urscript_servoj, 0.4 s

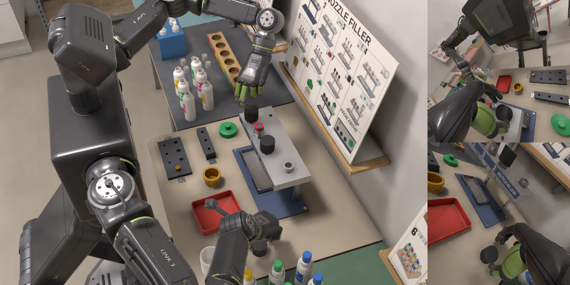R joints 92 74 -123 134 -143 41 -127, 361 -220 65, -1 0 -100, 86 50 -1, 50, tips 15 15 124, 24 79 125, 7 80 126, -10 40 66, -21 39 60. L joints 107 34 -106 80 142 -88 -93, 446 129 253, -1 1 -100, 70 71 0, 46, tips 16 -16 124, 24 -77 126, 6 -77 125, -10 -40 66, -22 -39 60. Torso joints 389. Base. Camera 126 -814 1151, 15 66 -74, 96 -27 -5
servoj([1.6047, 1.2832, -2.1409, 2.3385, -2.4927, 0.7096, -2.2102]) # right
rq_move(123) # right
set_thumb([0.015, 0.015, 0.124]) # right
set_index([0.024, 0.079, 0.125]) # right
set_middle([0.007, 0.080, 0.126]) # right
set_ring([-0.010, 0.040, 0.066]) # right
set_little([-0.021, 0.039, 0.060]) # right
servoj([1.8738, 0.5954, -1.8550, 1.3990, 2.4780, -1.5362, -1.6156]) # left
rq_move(133) # left
set_thumb([0.016, -0.016, 0.124]) # left
set_index([0.024, -0.077, 0.126]) # left
set_middle([0.006, -0.077, 0.125]) # left
set_ring([-0.010, -0.040, 0.066]) # left
set_little([-0.022, -0.039, 0.060]) # left
set_torso([0.389])
set_base([0.000, 0.000, 0.0000])

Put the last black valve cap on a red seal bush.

servoj([1.6061, 1.2826, -2.1413, 2.3377, -2.4908, 0.7097, -2.2109]) # right
servoj([2.0229, 0.8928, -1.9405, 1.6673, 2.4413, -1.2606, -1.1890]) # left
